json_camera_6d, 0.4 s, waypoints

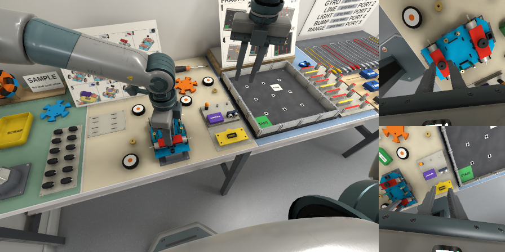R 169 -152 543, 0 60 80, 97 19 -14, 32. L -67 38 602, 0 60 80, 11 -80 59, 33. Base. Camera 589, 0 -60 -80
{"right": {"position": [0.169, -0.152, 0.543], "rotation": [0.238, -0.780, 0.579, 0.971, 0.191, -0.142], "gripper": 0.032}, "left": {"position": [-0.067, 0.038, 0.602], "rotation": [-0.994, -0.089, 0.067, 0.112, -0.797, 0.594], "gripper": 0.033}, "base": [0.000, 0.000, 0.000]}

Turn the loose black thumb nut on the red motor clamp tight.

{"right": {"position": [0.169, -0.152, 0.543], "rotation": [0.238, -0.780, 0.579, 0.971, 0.190, -0.143], "gripper": 0.032}, "left": {"position": [-0.067, 0.038, 0.602], "rotation": [-0.963, -0.217, 0.162, 0.271, -0.771, 0.577], "gripper": 0.017}, "base": [0.000, 0.000, 0.000]}
